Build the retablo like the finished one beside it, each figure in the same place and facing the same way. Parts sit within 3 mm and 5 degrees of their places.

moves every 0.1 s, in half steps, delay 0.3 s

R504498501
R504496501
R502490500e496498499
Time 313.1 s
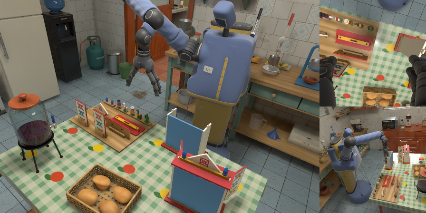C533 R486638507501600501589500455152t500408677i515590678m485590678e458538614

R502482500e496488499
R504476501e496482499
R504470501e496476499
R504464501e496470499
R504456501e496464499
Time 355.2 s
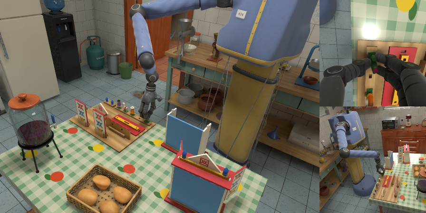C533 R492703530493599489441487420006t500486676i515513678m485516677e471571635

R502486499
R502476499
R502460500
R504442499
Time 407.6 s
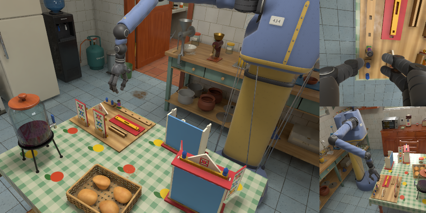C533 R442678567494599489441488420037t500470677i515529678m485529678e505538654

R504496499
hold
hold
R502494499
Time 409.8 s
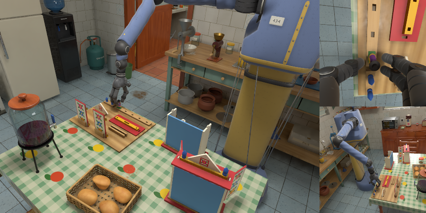C533 R442701568493599489440487421033t500472677i515527678m485527678e500541643

Ri500499500m500499500
Rt500504500i500496500m500496500
R502496500i500495500m500495500
Rt500505500i500495500m500495500
Rt500504500i500495500m500495500
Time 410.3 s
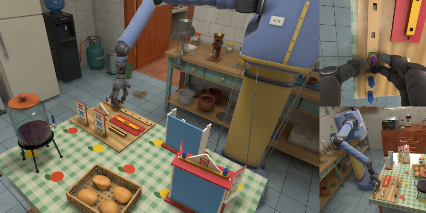C533 R442702567493599490440488421025t500476677i515523678m485523678e499542642

Rt500504500i500495500m500495500
Rt500504500i500495500m500495500
Rt500504500i500495500m500495500
Rt500499500i500495500m500501500
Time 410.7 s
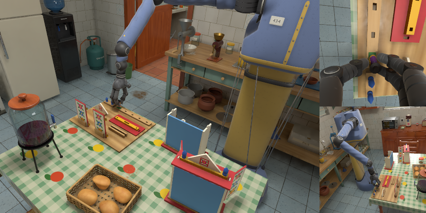C533 R442702567493599490440488421013t500481676i515517678m485517678e499542642

Ri500495500m500501500
Rt500504499i500498499m500496499
Rt500510497i500497498m500493498
Rt500509497i500498498
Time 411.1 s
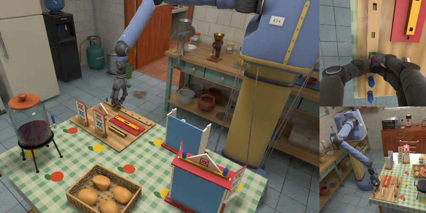C533 R442702567493599489440487421011t500481677i515512678m485516678e499542642

Rt500509497i500496498m500493498
Rm500492497
Rt500508497i500495498
hold
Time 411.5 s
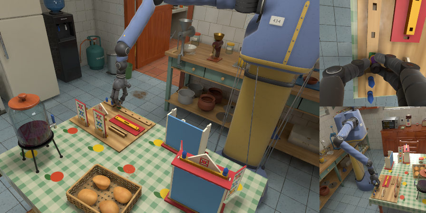C533 R442702567493599490440488421008t500484676i515512678m485515678e499542642

hold
R502486500t500509497m500491497
R502472500i500495498
R504452501t500509496
R506434501
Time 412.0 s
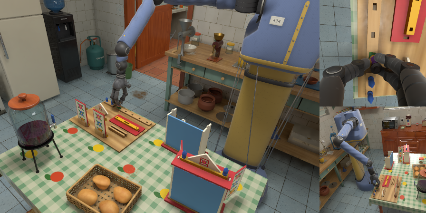C533 R442702567493599490440488421007t500484676i515512677m485515678e499542642

R512408495
R524392486500498500500t500510496i500494498m500489496
R558406467500496500500i500493498
R589432450500494500500m500488495
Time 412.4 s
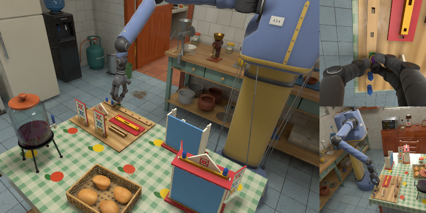C533 R442693568493599489440487421007t500485676i515512677m485515679e502540647

R607454436500492500500
R614464432500490500500
R619470431500490498500
R618470435500492498500
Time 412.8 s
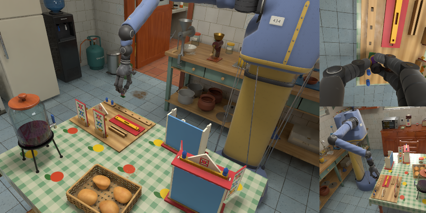C533 R453675562492599489442486420006t500485676i515511678m485515679e506537656

R616472435498492500500
R616474435498492500500
R618476435499492498500
R618478433500492498500
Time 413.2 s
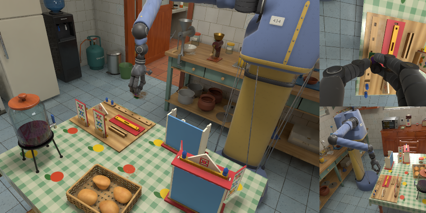C533 R477668548493599489447487416006t500484676i515511678m485515678e505537654

R618480433500492500500
R616482433498492500500
R618486435499492498500e462494414
R615488437500492498500e461490395
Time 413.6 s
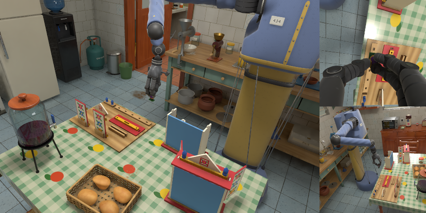C533 R501664535493599488452486413006t500484676i515511678m485515678e501538646

R630486428500490500500e455490369
R638488422500490500500e458500351
R623496430500490500500e471508356
R611496437498492500500e483510364
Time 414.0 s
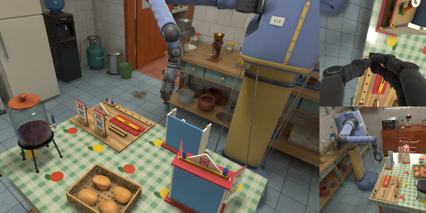C533 R523662522494599487457485411006t500484676i515511678m485515678e494540629

R602498439498494500500e487510365
R599500436
R570512419500506498500
R532530401500520498500
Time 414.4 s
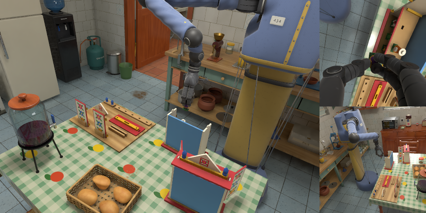C533 R552661506493599486464484408006t500484676i515511678m485515678e487541587

R495540398500530498500e515522407
R471540412500532500500e511516439
R465530435498528501500e508516469
R474520463498518501500e502512490
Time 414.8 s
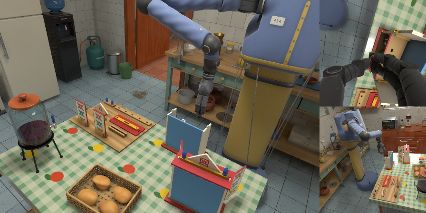C533 R564665487493599487456485412006t500484676i515511678m485515678e490545558

R486508482498510501500
hold
hold
hold
